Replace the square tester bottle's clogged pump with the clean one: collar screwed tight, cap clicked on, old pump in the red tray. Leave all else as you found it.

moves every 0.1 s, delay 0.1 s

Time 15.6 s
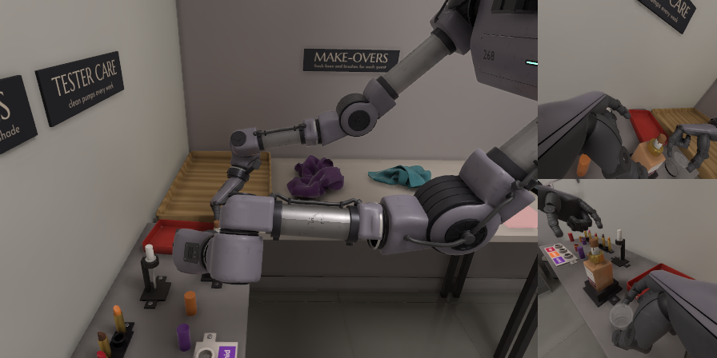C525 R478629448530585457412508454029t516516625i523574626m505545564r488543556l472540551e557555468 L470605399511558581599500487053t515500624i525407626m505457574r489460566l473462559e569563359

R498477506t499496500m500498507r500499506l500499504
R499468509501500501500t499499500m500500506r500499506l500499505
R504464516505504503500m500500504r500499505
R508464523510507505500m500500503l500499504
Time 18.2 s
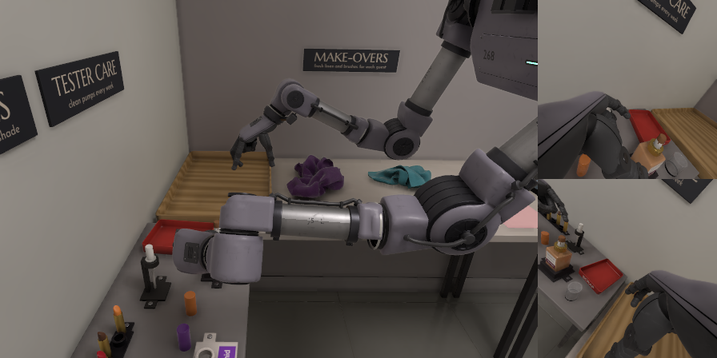C525 R491595480500600500401500485096t515490623i526605625m505598626r489540566l473538559e590573474 L470605399511558581599500487053t515500624i525407626m505457574r489460566l473462559e569563359

hold
hold
hold
B500500501
B500500510
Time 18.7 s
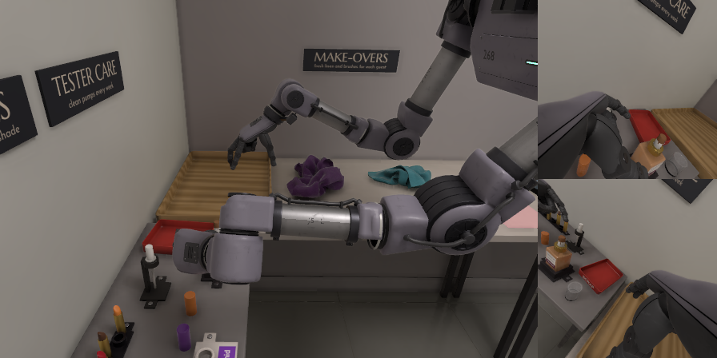C525 R491595480500600500401500485096t515488623i526605624m505606625r489540566l473538559e590573474 L470605399511558581599500487053t515500624i525407626m505457574r489460566l473462559e569563359

B500500525
B500500542
B500500556
B500500566
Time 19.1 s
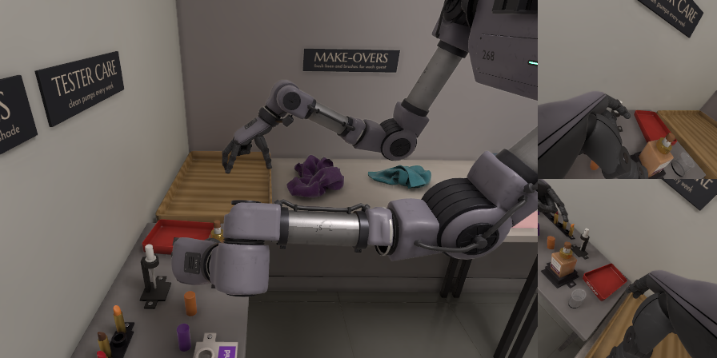C525 R486595472500600500402500479096t515488623i526605624m505606625r489540566l473538559e586573472 L470605389505558582600500493053t515500624i525407626m505457574r489460566l473462559e572563356

B500500571
B500500572
B500500568
B500500560
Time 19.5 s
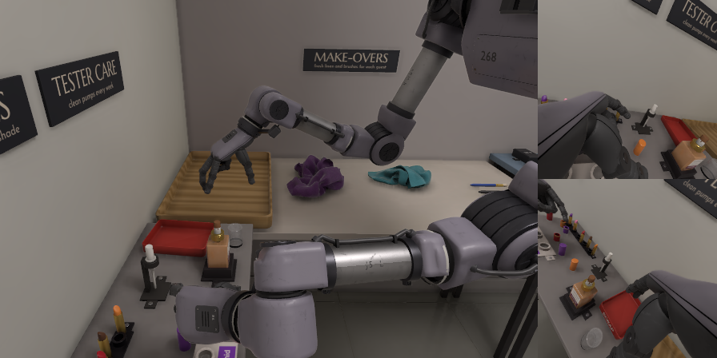C525 R475595439500600500409500458096t515488623i526605624m505606625r489540566l473538559e571573460 L478604355487558581599500516053t515500624i525407626m505457574r489460566l473462559e586563344

B500500549
B500500533
B500500516
hold
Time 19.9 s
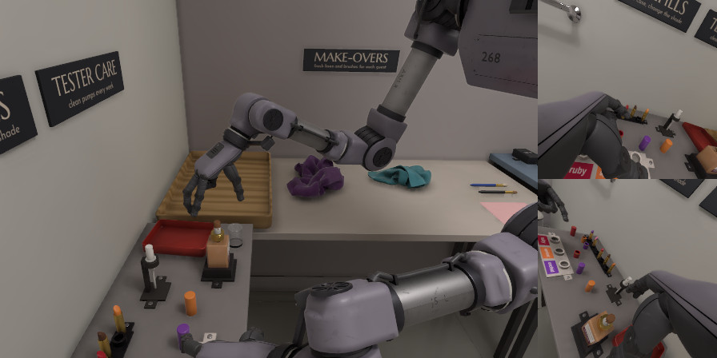C525 R473595419500600500415500447096t515488623i526605624m505606625r489540566l473538559e565573454 L486605336477557578596500528053t515500624i525407626m505457574r489460566l473462559e593563340

hold
L500500500
hold
hold
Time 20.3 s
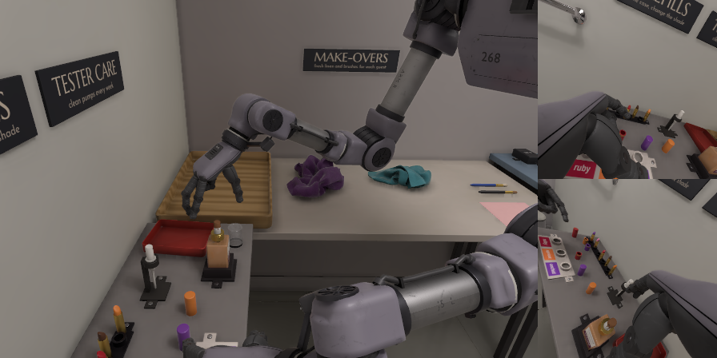C525 R473595419500600500415500447096t515488623i526605624m505606625r489540566l473538559e565573454 L486605337477558579596500528053t515500624i525407626m505457574r489460566l473462559e592563340

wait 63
R500505499t500508502i500498501m500498500
R500511499t500511502i500495501m500495500
R500520498500504500500t500513501i499492501m500492500
R500527498500508500500t500512500i499491500m500490500
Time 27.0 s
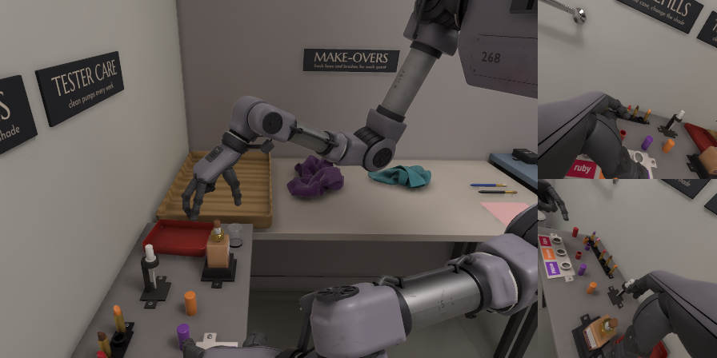C525 R472597419500600500415500447094t515494624i526603625m505604625r489540566l473538559e566573454 L486605337477558578596500528053t515500624i525407626m505457574r489460566l473462559e592563340

R500528498500512500500t500511500i499491500m500490500
R501525499501515501500t500511500i499491500m500489500
R500520499501515501500t500510500i499490500m500489500
R500517499500513500500t500508500i499490500m500489500
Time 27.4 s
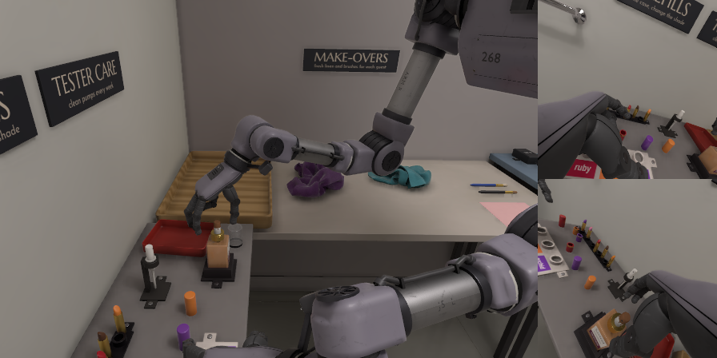C525 R472609419500600500407500463062t515511624i524589626m505589625r489540566l473538559e572574448 L486605337477558578596500528053t515500624i525407626m505457574r489460566l473462559e592563340

R500511500500509500500t500504500i499489500m500490500
R500507501500510501500t500503500i499490500m500495500
R500504500500525500500t500502500i500496500m500495500
R500502500500544500500t500503500i500497500m500495500
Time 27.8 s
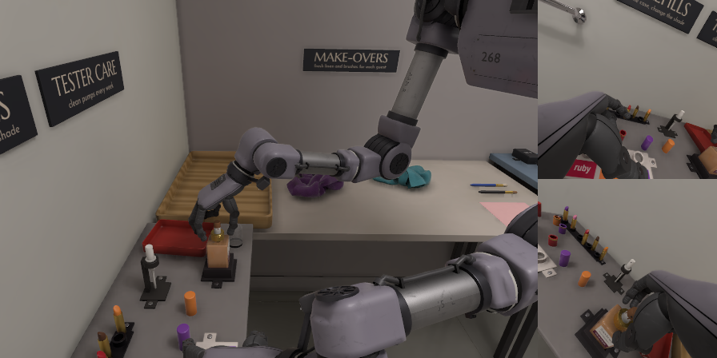C525 R472613419500600500402500480044t515517624i523575626m505578625r489540566l473538559e574574444 L486605337477558578596500528053t515500624i525407626m505457574r489460566l473462559e592563340

R499499499501555500500i500497500m500498500
R499499499501556500500t501507499i500495499m500497499r500500498l500500499
R499499500501557500500t500499500i500500499m500499500r500501500l500500501
R499499500501556501500t500499500i500502500r500500501l500500501
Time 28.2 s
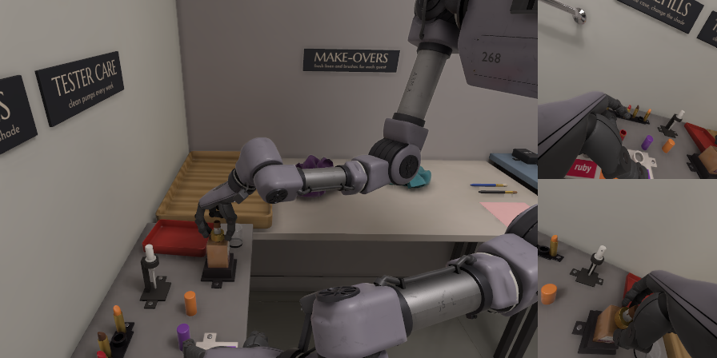C525 R472613419501600499415501552035t515522624i523571625m505574625r489540565l473538559e570570429 L486605337477558578596500528053t515500624i525407626m505457574r489460566l473462559e592563340

R499499500501556500500
R499499501501556500500
R499498501500557500500
R500498501500556500500
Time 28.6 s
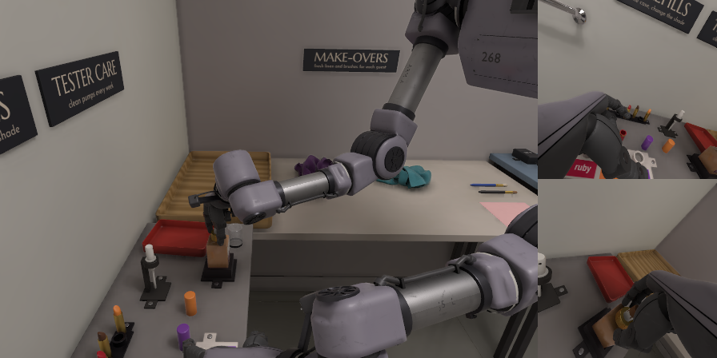C525 R472614419499600500478500597039t515520624i523574625m505574625r489540566l473538560e553560421 L486605337477558578596500528053t515500624i525407626m505457574r489460566l473462559e593563340

R500498501500548499500
R500498502501538498500
R501499501500522498500
R501499501500509499500
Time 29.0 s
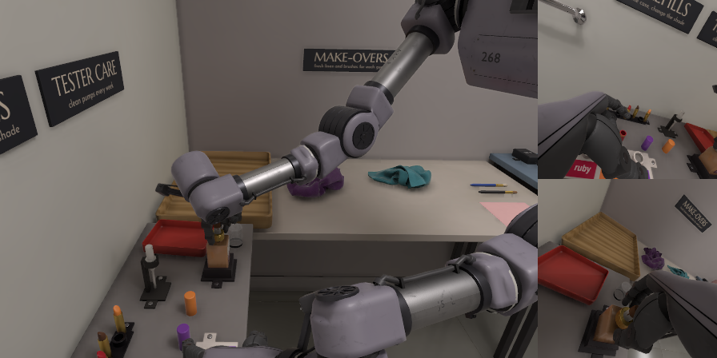C525 R472613419499600500534500594039t515520624i523574625m505574625r489540566l473538560e539549418 L486604337477558578596500528053t515500624i525407626m505457574r489460566l473462559e592563340

hold
hold
hold
hold
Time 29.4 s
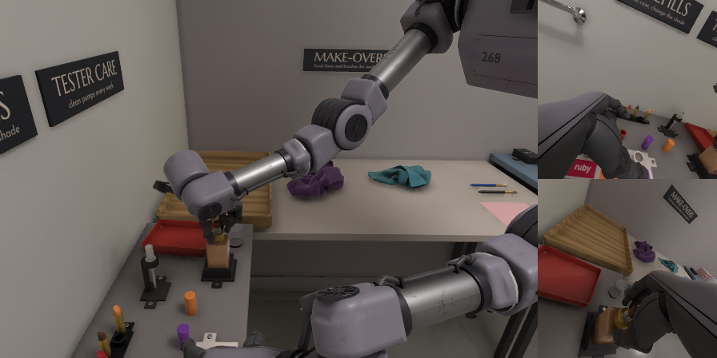C525 R472613419500600500542500591039t515520624i523574625m505574625r489540566l473538560e537546418 L486605337477558578596500528053t515500624i525407626m505457574r489460566l473462559e592563340

R499500500500499500500t500503500i500496500m500496500
Rt500505500i500495500m500495500
R499500500500498500500i500495500m500495500
Rt500504500i500495500m500495500
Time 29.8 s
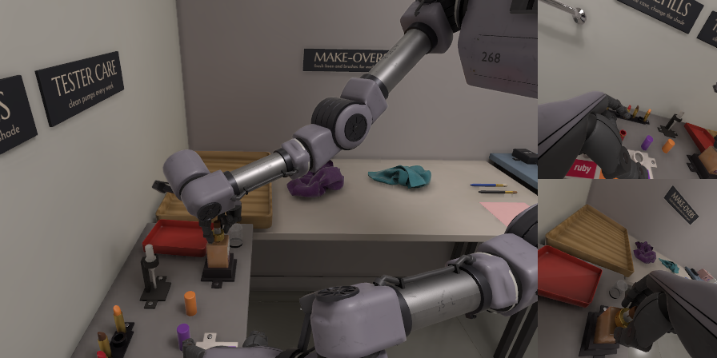C525 R472613419500600500541500591031t515524624i523570625m505569625r489540566l473538560e537546418 L486605337477558578596500528053t515500624i525407626m505457574r489460566l473462559e592563340

R501501500500497500500t500504500i500495500m500495500
R501500500500496500500t500499500i500495500m500495500
R501500500500492500500i499495500m500500499
R500501500500488500500t500507498i500497499m500497498r500500499l500500499
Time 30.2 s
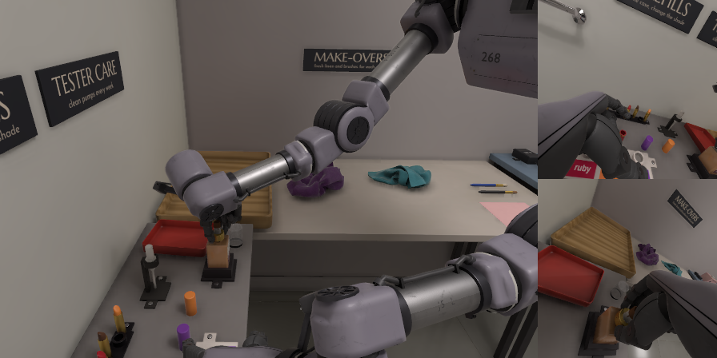C525 R472613419500600500536500593026t515524624i522565626m505565626r489540566l473538560e538547418 L486605337477558578596500528053t515500624i525407626m505457574r489460566l473462559e592563340

R500501499500482500500t501522494i499493497m500492496r500500497l500500497
R500500499500474500500t502531489i499487495m500486494
R500500499500462500500t502524493i499489497m500488496r500500497l500500497
R500500500500453500500t502524492i499488496m500487495r500500497
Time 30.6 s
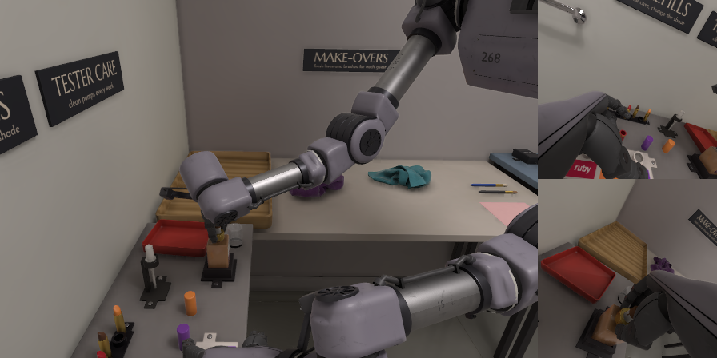C525 R472613419500600500498500600022t515528624i522564625m505565625r489540563l473538557e549557420 L486605337477558579596500528053t515500624i525407626m505457574r489460566l473462559e592563340

R501500500500448500500t502527490i499487495m500486494r500500497l500500498
R501500500500446501500t503530489i499485495m500484494r500500497l500500498
R500500500500447501500t503532488i499485495m500484493r500501497l500500498
R500500501500446500500r500501497l500501498
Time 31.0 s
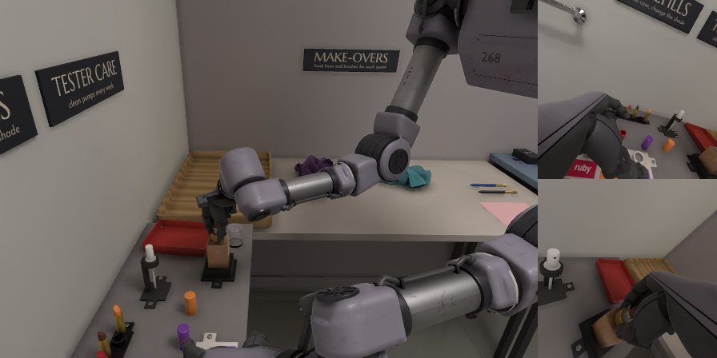C525 R472613419500600500431500572022t515528624i522564625m505565625r489540559l473538554e567569427 L486605336477558579596500528053t515500624i525407626m505457574r489460566l473462559e592563340

R500500501500447500500t503532487l500501498
R500500501499446500500
R500500500499447500500r500501499l500501498
R500500500499446500500
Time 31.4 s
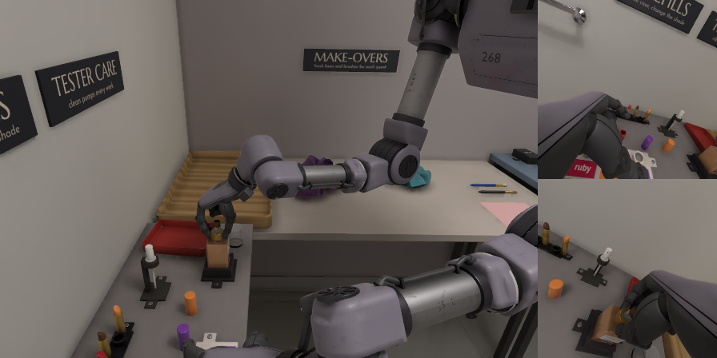C525 R472613419501600501400501505021t515528624i522564625m505565625r488541557l473539552e574574439 L486605336477558579596500528053t515500624i525407626m505457574r489460566l473462559e592563340

R500500500499446500500
R500500501499447500500r500501499l500501500
R500500501499447500500
R499500501499446499500
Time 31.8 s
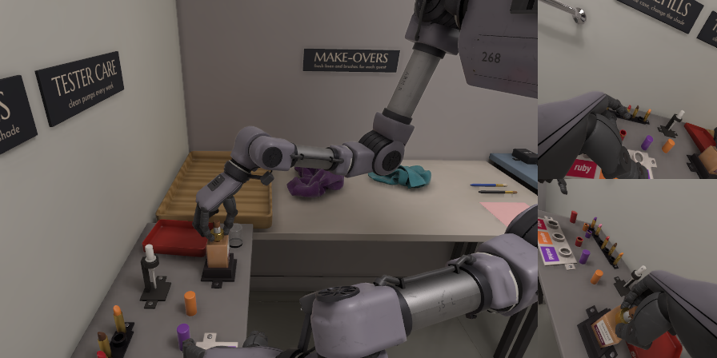C525 R473613419499600501424500435021t515528624i522564625m505565625r488543556l472540551e567573455 L486605336477558578596500528053t515500624i525407626m505457574r489460566l473462559e592563340

R499500501499446499500
R499500500499447499500
R500500500499446498500
R500500500499447498500
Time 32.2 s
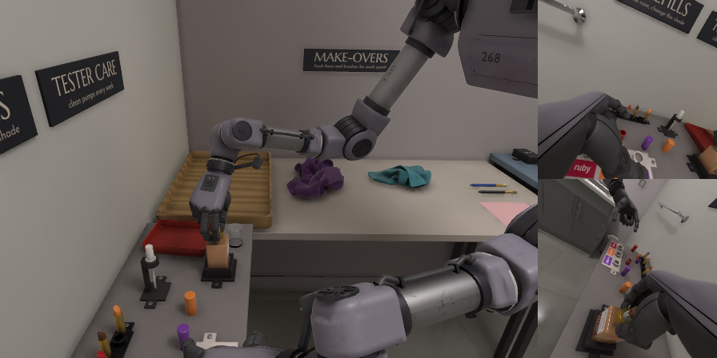C525 R473613419499600501490501400021t515528624i522564625m505565625r488543556l472540551e551566460 L486605337477558578596500528053t515500624i525407626m505457574r489460566l473462559e592563340

R499500500500447499500
R499500500500448499500
R500500500500454498500
R500500499500464498500
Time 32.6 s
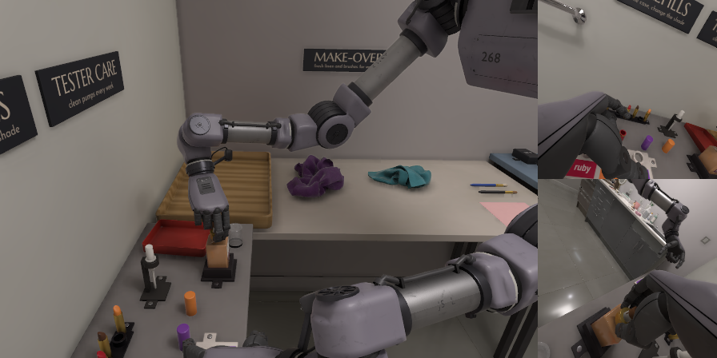C525 R472613419499600500552501414021t516528624i522564625m505564625r488543556l472540551e537557451 L486605337477558578596500528053t515500624i525407626m505457574r489460566l473462559e593563340

R501500499500480499500
hold
hold
R500500500
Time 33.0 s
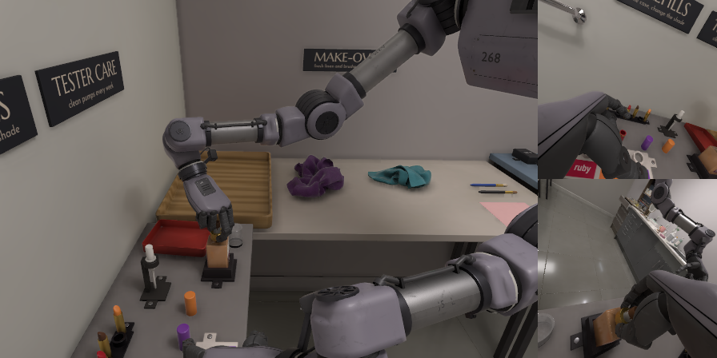C525 R473613419500600500571500430021t516528624i522564625m505565625r488543556l472540551e530548443 L486605337477558579596500528053t515500624i525407626m505457574r489460566l473462559e592563340

hold
Rt501524492i499488496m500488495
Rt500508498i500496499m500496499
Rt500499500i500501500m500501500
R499500500500502500500
R499500500500503500500
